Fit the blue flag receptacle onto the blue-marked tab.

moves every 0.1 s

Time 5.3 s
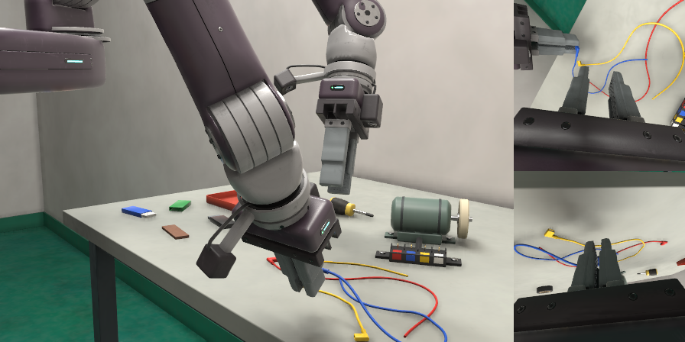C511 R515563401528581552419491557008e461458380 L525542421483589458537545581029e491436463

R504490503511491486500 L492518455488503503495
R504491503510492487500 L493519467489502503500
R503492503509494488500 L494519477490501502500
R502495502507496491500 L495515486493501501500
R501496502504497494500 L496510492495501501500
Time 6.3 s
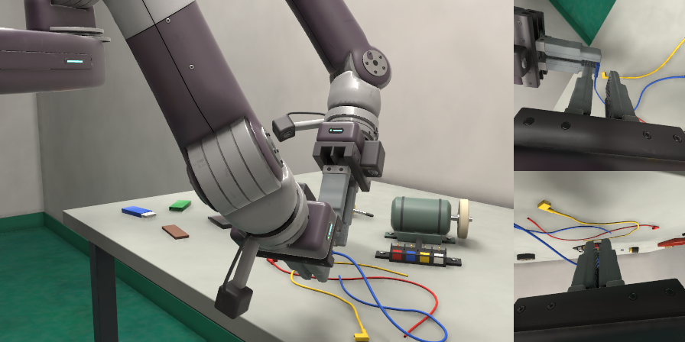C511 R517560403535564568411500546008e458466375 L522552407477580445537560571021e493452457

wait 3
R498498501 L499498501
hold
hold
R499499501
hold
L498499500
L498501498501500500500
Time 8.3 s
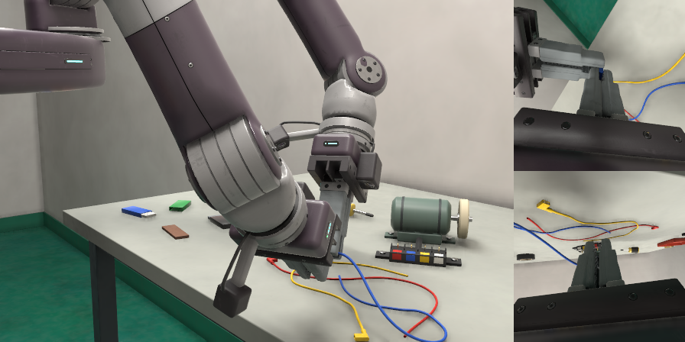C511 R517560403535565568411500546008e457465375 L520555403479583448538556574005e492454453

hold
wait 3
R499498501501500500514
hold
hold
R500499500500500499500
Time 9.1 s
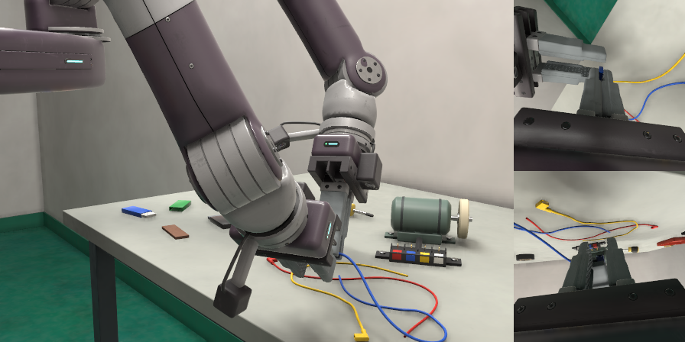C511 R517560403535564568411500546022e458465375 L520555403480583448538556574005e492454453

R499498500 L498499501
R498497499 L499498501
R497495497 L502497505501503498500
R496494495 L507496512502507496500
R495493493500500500506 L513497521503512494500
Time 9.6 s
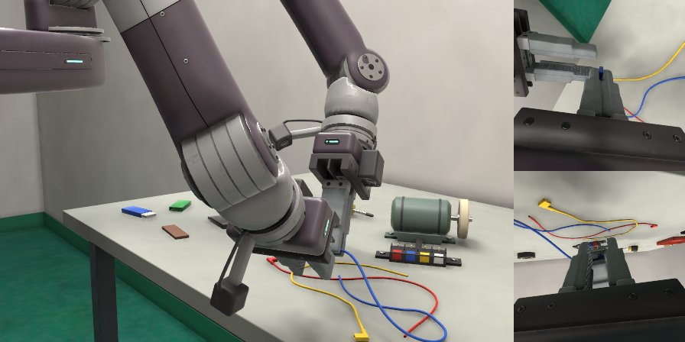C511 R516558402536564568411500546022e457464374 L522555405479584450543554573005e492453454

R495492492 L520500531504519491500
R495492492500500500514 L526503538505525488500
R495492492 L529504542506528486500
R494492492500500500522 L531504543507528485500
R494492491 L531504542507528485500
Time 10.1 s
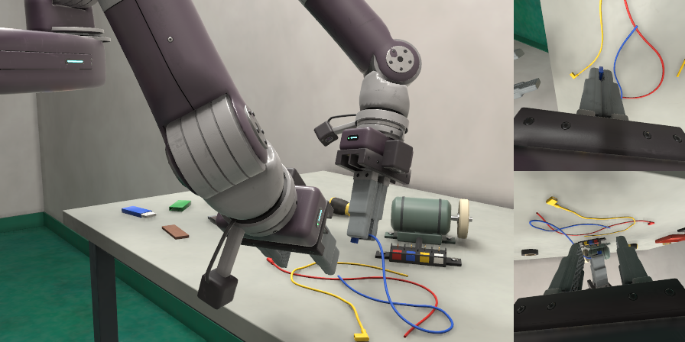C511 R514555397536564568411500546044e455460371 L535556424479592466579537550005e497458461

R494492491500500500508 L531504543507529486500
R494492491 L531504543507529486500e507513512
R494492491500499500508 L531504541506529485500e508509511
R494492492 L530504538506529485500
R495492492500500500507 L526505533507528485500
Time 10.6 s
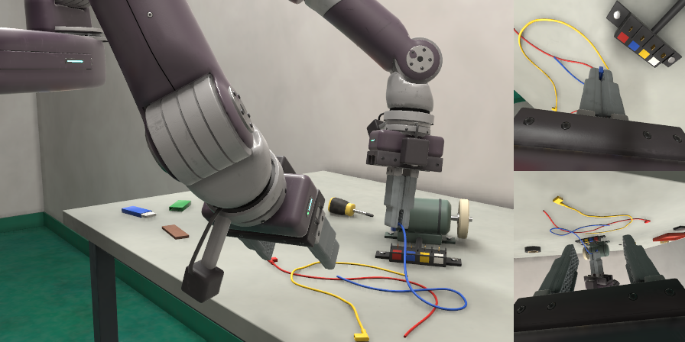C511 R511551392536564568411501546060e453457368 L552559445490598484599511504005e501464468

R494493492 L520506526506526486500
R495494493500500500503 L513507517505522488500
R497495495 L508505510504516491500
R498497498e505495496 L504502505502509495500e501500499
L500500502501504498500
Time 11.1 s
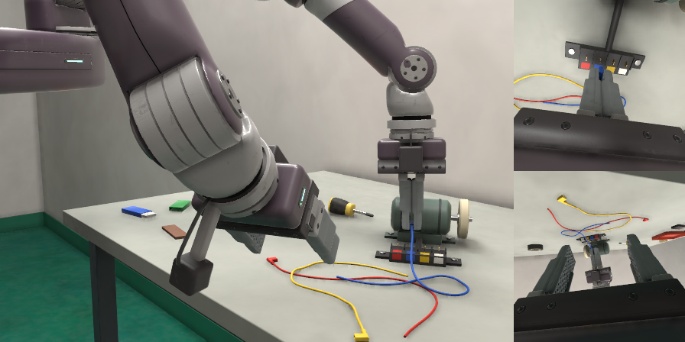C511 R510548389536564568411500546070e453454366 L558562453503600493595495470005e501464469

R499499500
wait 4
L498499500
hold
hold
hold
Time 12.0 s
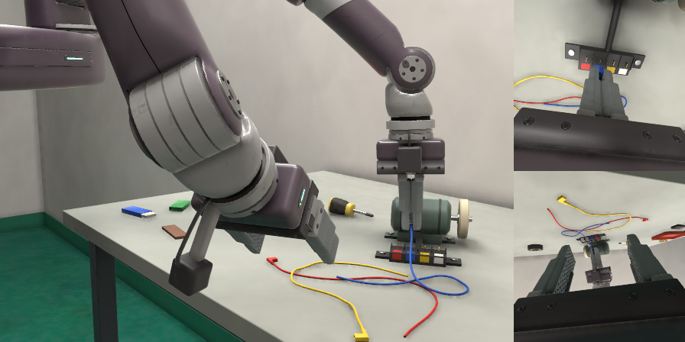C511 R510548389536564568411500546070e453454366 L558562453504600493595494469005e501463469

L499501500
L499503500500500501500
L499505500
L500506501500500501500
L500507501
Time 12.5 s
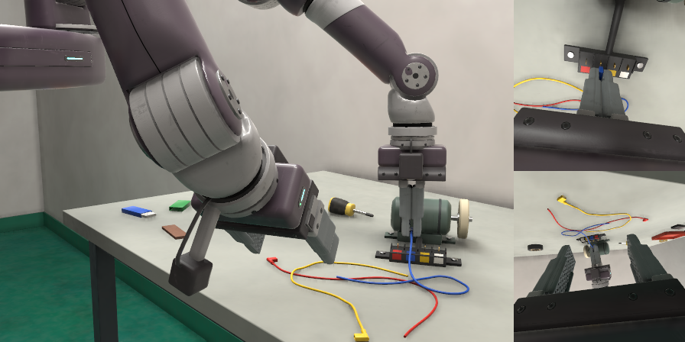C511 R510548389536564568411500546070e453454366 L559565453502600493595496469005e501467469

L500506500501500501500
L499504500
hold
hold
hold
L498500500
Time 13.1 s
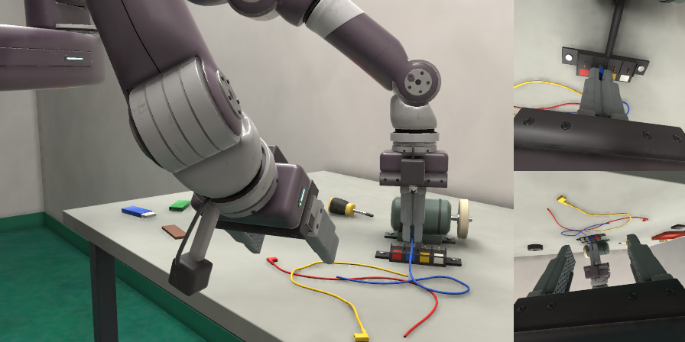C511 R510548389536564568411500546070e453454366 L559566453501600494595497469005e501472469

L498501500
L499502500
L499502500
L499503500
L499499500
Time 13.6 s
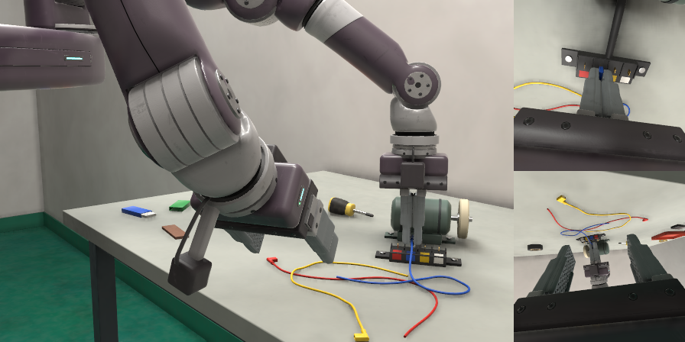C511 R509548389536564568411501546070e453454366 L559567453501600495595497469005e500474469

hold
hold
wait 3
L498500500
L498503500
L498505500
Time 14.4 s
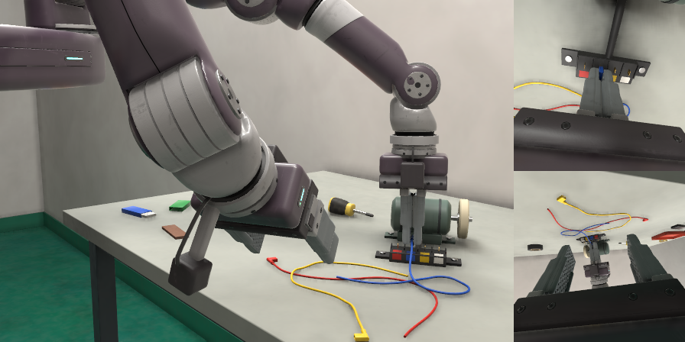C511 R509548389536564568411501546070e453454366 L559568453501600495595497469005e500474469

L498507500
L498509500499500500500
L498511500
L498513500
L498514501
